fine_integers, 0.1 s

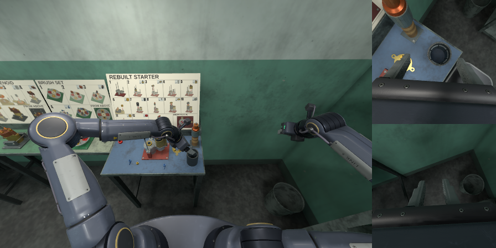R 483 -474 257, 56 -15 -82, -25 -97 0, 33. L 479 -7 163, 25 -42 -87, -87 -50 -1, 92. Base. Head 0 45. Camera 54 -1 749, 71 0 -71, 0 -100 0
48335,-47437,25728,28990,-3751,9213,3349,47872,-690,16338,24400,-14085,6486,9176,0,0,0,16,7860

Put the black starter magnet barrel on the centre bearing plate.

48334,-47448,25724,28989,-3750,9218,3349,47050,-2314,13381,23807,-13644,7465,9176,2,-8,1,18,7859
